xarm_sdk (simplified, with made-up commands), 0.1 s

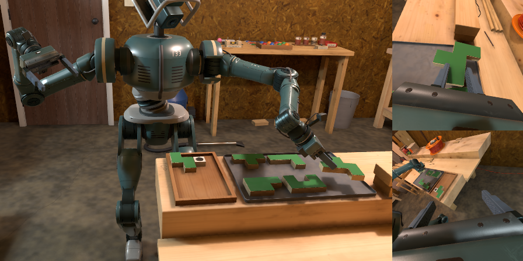R 343 -338 298, 56 65 -51, 65 -73 -21, 110. L 556 526 83, 17 75 -64, 98 -22 0, 38. Base. Camera 1476 -99 602, -90 17 -39, 16 99 5
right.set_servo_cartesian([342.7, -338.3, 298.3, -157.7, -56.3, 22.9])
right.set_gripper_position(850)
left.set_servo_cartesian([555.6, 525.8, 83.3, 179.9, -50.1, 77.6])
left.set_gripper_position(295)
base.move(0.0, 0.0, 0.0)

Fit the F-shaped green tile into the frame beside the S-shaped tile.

right.set_servo_cartesian([342.6, -338.4, 298.7, -157.7, -56.3, 22.8])
left.set_servo_cartesian([554.4, 502.1, 92.4, 179.9, -50.1, 68.2])
left.set_gripper_position(225)
